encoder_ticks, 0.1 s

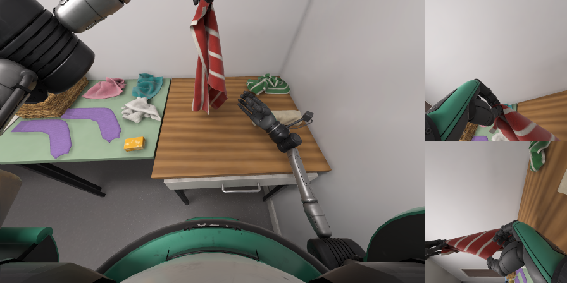R joints 4 11 -1 94 122 -44 24, 520 -123 1021, 14 80 58, 96 3 -29, 36, tips 15 22 124, 21 72 125, 4 72 125, -12 73 122, -27 75 109. L joints 99 9 -69 81 25 -106 73, 603 15 1257, 40 18 -90, -82 -37 -44, 0, tips 15 -43 122, 16 -58 125, 5 -55 125, -12 -50 121, -28 -52 109. Torso joints 304. Base. Head 0 52. Camera 104 0 1348, 57 0 -82, 0 -100 0
2090,2174,2038,3112,3441,1552,2316,36,15,22,124,21,72,125,4,72,125,-12,73,122,-27,75,109,3176,2150,1258,2974,2333,837,2884,0,15,-43,122,16,-58,125,5,-55,125,-12,-50,121,-28,-52,109,304,0,0,2048,2048,2634

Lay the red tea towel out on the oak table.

2083,2152,2010,3098,3514,1561,2291,36,15,22,124,21,72,125,4,72,126,-13,73,122,-27,75,110,3192,2108,1244,2922,2314,813,2905,0,20,-71,107,20,-36,116,5,-46,121,-12,-50,121,-28,-52,109,304,0,0,2048,2048,2634
